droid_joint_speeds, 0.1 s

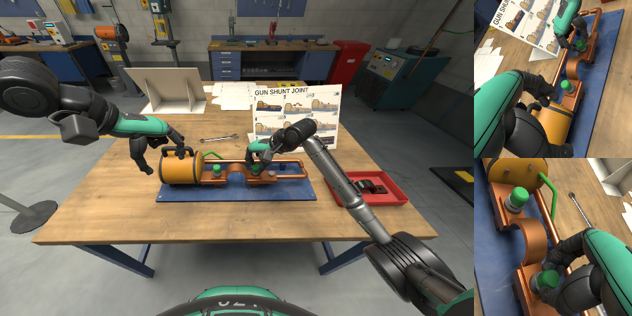R joints 31 24 -29 109 42 -83 -5, 479 -67 104, -1 0 -100, 71 71 -1, 18, tips 14 29 124, 25 61 125, 5 62 125, -10 43 56, -22 41 51. L joints 87 81 -71 136 92 -64 12, 366 173 251, -1 0 -100, -72 70 0, 60, tips 15 -9 124, 24 -84 126, 6 -84 125, -10 -40 66, -21 -39 60. Torso joints 333. Base. Head 0 42. Camera 103 0 521, 71 0 -70, 0 -100 0

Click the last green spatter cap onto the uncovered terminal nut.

[0.01, 0.00, 0.00, 0.00, 0.01, -0.01, 0.00, 0.97, 0.000, 0.000, 0.000, 0.000, 0.000, 0.000, 0.000, 0.000, 0.000, 0.000, 0.000, 0.000, 0.000, 0.000, 0.000, 0.00, 0.00, -0.01, 0.00, -0.01, 0.00, 0.00, 0.37, 0.000, 0.000, 0.000, 0.000, 0.000, 0.000, 0.000, 0.000, 0.000, 0.000, 0.000, 0.000, 0.000, 0.000, 0.000, 0.002, 0.000, 0.000, 0.00, 0.00, 0.00]
